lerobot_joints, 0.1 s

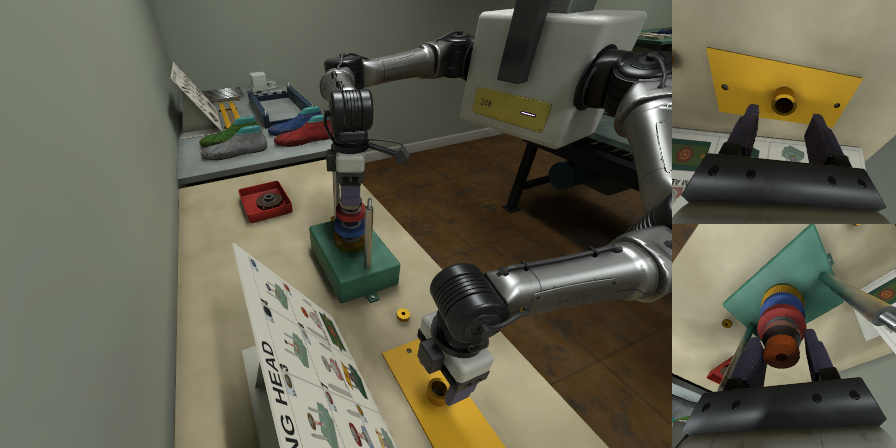R joints 87 12 -86 77 86 -93 100, 580 -1 215, 0 0 -100, 58 82 0, 48. L joints 68 39 -72 64 73 -86 12, 640 348 76, 0 0 -100, 19 98 0, 58. Torso joints 311. Base. Camera 907 492 572, -40 -69 -60, -85 52 -4
{"right_j1.pos": 87.3, "right_j2.pos": 11.9, "right_j3.pos": -86.0, "right_j4.pos": 76.8, "right_j5.pos": 86.5, "right_j6.pos": -92.8, "right_j7.pos": 99.9, "right_grip.pos": 51, "left_j1.pos": 67.6, "left_j2.pos": 39.2, "left_j3.pos": -71.6, "left_j4.pos": 64.4, "left_j5.pos": 73.0, "left_j6.pos": -85.9, "left_j7.pos": 12.3, "left_grip.pos": 62, "t1.pos": 311.1, "forward.pos": 0.0, "left.pos": 0.0, "turn_left.pos": 0.0}

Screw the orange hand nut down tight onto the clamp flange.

{"right_j1.pos": 88.1, "right_j2.pos": 12.0, "right_j3.pos": -86.7, "right_j4.pos": 76.8, "right_j5.pos": 87.5, "right_j6.pos": -92.5, "right_j7.pos": 70.4, "right_grip.pos": 51, "left_j1.pos": 67.8, "left_j2.pos": 39.3, "left_j3.pos": -71.6, "left_j4.pos": 64.6, "left_j5.pos": 73.0, "left_j6.pos": -86.2, "left_j7.pos": 12.4, "left_grip.pos": 62, "t1.pos": 308.2, "forward.pos": 0.0, "left.pos": 0.1, "turn_left.pos": 0.0}
